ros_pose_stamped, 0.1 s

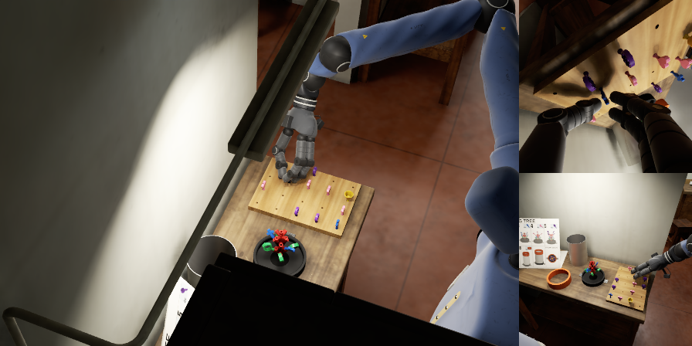R 664 -186 37, -11 66 -75, -86 31 40, 12, tips 0 -18 176, 15 16 178, -15 16 178. Camera 110 1013 1655, 30 -56 -78, -87 -49 2
pose: {position: {x: 0.6641, y: -0.1856, z: 0.0368}, orientation: {x: -0.485, y: 0.798, z: 0.332, w: 0.130}}
gripper: {position: 0.0119}
thumb: {thumb_x: 0.0000, thumb_y: -0.0180, thumb_z: 0.1763}
index: {index_x: 0.0152, index_y: 0.0164, index_z: 0.1781}
middle: {middle_x: -0.0152, middle_y: 0.0164, middle_z: 0.1780}

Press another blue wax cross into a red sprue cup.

pose: {position: {x: 0.6642, y: -0.1855, z: 0.0369}, orientation: {x: -0.485, y: 0.798, z: 0.332, w: 0.130}}
gripper: {position: 0.0032}
thumb: {thumb_x: 0.0000, thumb_y: -0.0140, thumb_z: 0.1763}
index: {index_x: 0.0152, index_y: 0.0114, index_z: 0.1781}
middle: {middle_x: -0.0152, middle_y: 0.0114, middle_z: 0.1780}
